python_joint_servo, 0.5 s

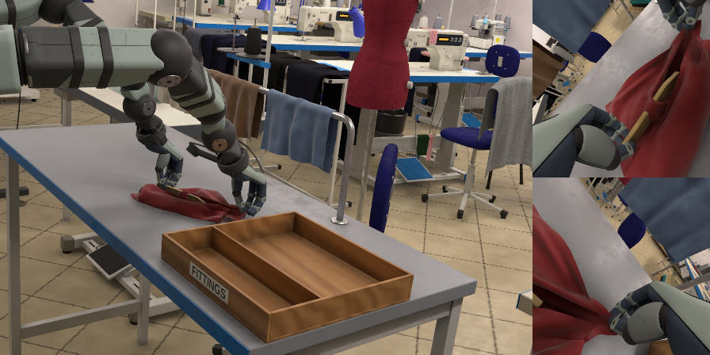R joints 97 17 49 68 33 9 -37, 655 -136 847, 0 0 -100, 100 8 0, 0, tips 14 37 102, 18 47 105, 3 46 105, -11 43 102. L joints 105 2 46 81 49 8 2, 565 50 852, -14 -3 -99, -97 -18 15, 3, tips 13 -34 103, 18 -50 105, 3 -49 104, -10 -47 102. Torso joints 748. Base. Camera -175 -1245 1354, 59 75 -30, 80 -60 9
right.servo_j([1.692, 0.291, 0.861, 1.187, 0.567, 0.165, -0.652])
right.gripper.move(0.000)
right.move_thumb(0.014, 0.037, 0.102)
right.move_index(0.018, 0.047, 0.105)
right.move_middle(0.003, 0.046, 0.105)
right.move_ring(-0.011, 0.043, 0.102)
left.servo_j([1.829, 0.029, 0.807, 1.418, 0.859, 0.143, 0.033])
left.gripper.move(0.003)
left.move_thumb(0.013, -0.034, 0.103)
left.move_index(0.018, -0.050, 0.105)
left.move_middle(0.003, -0.049, 0.104)
left.move_ring(-0.010, -0.047, 0.102)
torso.move(0.748)
base.move(0.000, 0.000, 0.000)

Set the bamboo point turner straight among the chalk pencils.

right.servo_j([1.693, 0.293, 0.860, 1.190, 0.567, 0.167, -0.652])
right.move_thumb(0.014, 0.045, 0.099)
right.move_index(0.017, 0.042, 0.103)
right.move_middle(0.003, 0.045, 0.104)
left.servo_j([1.845, 0.068, 0.798, 1.468, 0.850, 0.159, 0.031])
left.gripper.move(0.000)
left.move_thumb(0.013, -0.046, 0.098)
left.move_index(0.017, -0.041, 0.101)
left.move_middle(0.004, -0.046, 0.103)
left.move_ring(-0.011, -0.046, 0.101)
